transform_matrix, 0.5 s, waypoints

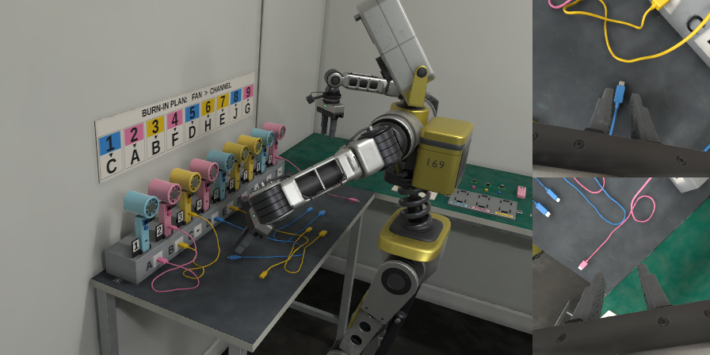R 405 -359 233, -1 1 -100, 83 -55 -1, 42. L 407 262 41, 43 36 -83, 64 -77 0, 22. Base. Camera -254 1376 808, 43 -82 -39, -87 -49 6
right matrix: 0.552 0.834 -0.006 0.405 0.834 -0.552 0.006 -0.359 0.002 -0.008 -1.000 0.233; gripper: 0.042
left matrix: 0.637 0.638 0.433 0.407 0.527 -0.770 0.359 0.262 0.563 0.000 -0.827 0.041; gripper: 0.022
base: 0.000 0.000 0.000

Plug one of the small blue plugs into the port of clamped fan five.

left matrix: 0.615 0.624 0.482 0.411 0.494 -0.781 0.381 0.265 0.614 0.004 -0.789 0.014
